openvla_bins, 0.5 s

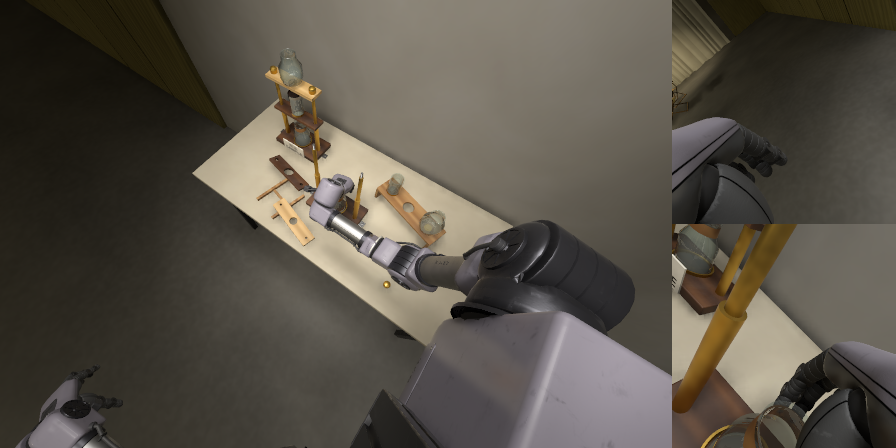R 3 -117 937, 0 38 92, 36 -86 36, 50, tips 15 13 124, 23 78 125, 5 78 125, -13 70 122, -33 72 109. L -600 422 621, 0 39 92, 81 55 -23, 96, tips 15 12 123, 26 -105 124, 5 -106 125, -16 -106 122, -40 -102 103. Base. Camera 932, 0 -39 -92

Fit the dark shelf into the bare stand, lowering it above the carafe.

128 111 89 128 128 128 190 128 121 128 129 137 128 128 137 128 127 143 128 125 140 128 128 128 128 128 128 128 255 128 128 128 128 128 128 128 128 128 128 128 128 128 128 128 128 128 128
